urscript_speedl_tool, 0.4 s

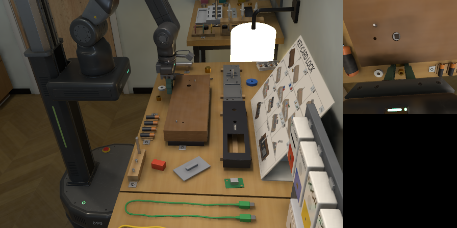R -58 671 1164, -1 100 0, -12 0 -99, 24. Camera 721, -4 56 83, 100 8 0

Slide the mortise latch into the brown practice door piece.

speedl(in_tool([0.000, 0.000, 0.000, 0.00, 0.00, 0.00]), a=5)
rq_move(174)
